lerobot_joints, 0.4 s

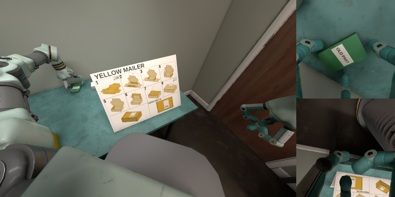R joints 98 67 -75 130 -111 120 85, 352 -278 175, 2 14 -99, -50 86 11, 9, tips 0 0 147, 16 10 109, -16 10 108. L joints 99 68 -115 46 -105 96 155, 449 681 28, 0 0 -100, -89 -46 0, 86, tips 0 51 146, 44 -25 147, -44 -25 146. Torso joints 311. Base. Head 17 49. Camera 100 24 503, 63 19 -75, 30 -96 0
{"right_j1.pos": 98.5, "right_j2.pos": 67.2, "right_j3.pos": -74.9, "right_j4.pos": 129.9, "right_j5.pos": -111.3, "right_j6.pos": 120.1, "right_j7.pos": 84.7, "right_grip.pos": 7, "right_thumb_x.pos": 0.0, "right_thumb_y.pos": 0.2, "right_thumb_z.pos": 146.7, "right_index_x.pos": 16.1, "right_index_y.pos": 9.9, "right_index_z.pos": 108.6, "right_middle_x.pos": -16.4, "right_middle_y.pos": 9.5, "right_middle_z.pos": 108.0, "left_j1.pos": 98.6, "left_j2.pos": 67.5, "left_j3.pos": -115.1, "left_j4.pos": 46.1, "left_j5.pos": -104.6, "left_j6.pos": 95.9, "left_j7.pos": 154.9, "left_grip.pos": 60, "left_thumb_x.pos": 0.0, "left_thumb_y.pos": 50.9, "left_thumb_z.pos": 146.4, "left_index_x.pos": 43.9, "left_index_y.pos": -25.2, "left_index_z.pos": 146.5, "left_middle_x.pos": -44.1, "left_middle_y.pos": -25.4, "left_middle_z.pos": 146.5, "t1.pos": 311.4, "forward.pos": 0.0, "left.pos": 0.0, "turn_left.pos": 0.0, "pan.pos": 17.2, "tilt.pos": 48.8}

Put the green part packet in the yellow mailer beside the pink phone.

{"right_j1.pos": 98.5, "right_j2.pos": 67.1, "right_j3.pos": -74.9, "right_j4.pos": 129.8, "right_j5.pos": -111.3, "right_j6.pos": 120.2, "right_j7.pos": 84.7, "right_grip.pos": 7, "right_thumb_x.pos": 0.0, "right_thumb_y.pos": -0.4, "right_thumb_z.pos": 146.6, "right_index_x.pos": 15.4, "right_index_y.pos": 10.3, "right_index_z.pos": 109.1, "right_middle_x.pos": -15.9, "right_middle_y.pos": 9.2, "right_middle_z.pos": 107.7, "left_j1.pos": 95.2, "left_j2.pos": 67.0, "left_j3.pos": -114.0, "left_j4.pos": 44.8, "left_j5.pos": -102.6, "left_j6.pos": 93.1, "left_j7.pos": 155.3, "left_grip.pos": 60, "left_thumb_x.pos": 0.0, "left_thumb_y.pos": 51.4, "left_thumb_z.pos": 146.4, "left_index_x.pos": 44.2, "left_index_y.pos": -25.3, "left_index_z.pos": 146.5, "left_middle_x.pos": -44.3, "left_middle_y.pos": -25.1, "left_middle_z.pos": 146.6, "t1.pos": 311.3, "forward.pos": 0.1, "left.pos": 0.1, "turn_left.pos": 0.0, "pan.pos": 17.2, "tilt.pos": 48.7}
